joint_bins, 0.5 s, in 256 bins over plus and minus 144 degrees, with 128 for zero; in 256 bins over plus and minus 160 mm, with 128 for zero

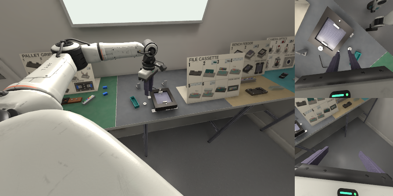R joints 47 130 -12 142 -58 62 36, 326 -328 324, 55 4 -83, 0 -100 -5, 128. L joints 92 52 -93 87 -90 88 -51, 516 320 103, 1 1 -100, -100 -8 -1, 34. Torso joints 402. Base. Head 36 45. Camera 135 48 513, 57 42 -71, 59 -80 0

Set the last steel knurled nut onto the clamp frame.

128 128 128 128 128 128 128 255 123 132 126 134 125 122 177 68 129 128 128 128 128 128
